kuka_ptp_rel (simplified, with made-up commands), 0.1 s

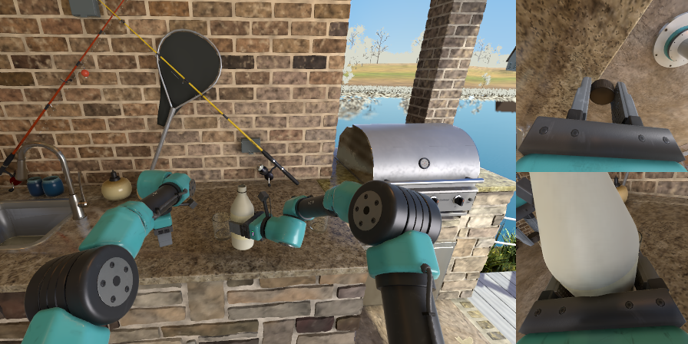R joints 9 41 81 98 39 46, 797 -217 155, 79 60 -14, 60 -80 0, 73. L joints -22 63 43 -20 80 121, 804 30 139, 5 -1 -100, -100 -9 -5, 32. Camera 58 -30 640, 88 -30 -37, -32 -95 0

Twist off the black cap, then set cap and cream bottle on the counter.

R: PTP_REL {A1 0.63, A2 1.24, A3 -2.47, A4 -1.83, A5 0.44, A6 1.98}
R: GRIP(68.6)
L: PTP_REL {A1 0.89, A2 1.72, A3 -1.10, A4 0.03, A5 -1.04, A6 -1.47}
L: GRIP(23.9)
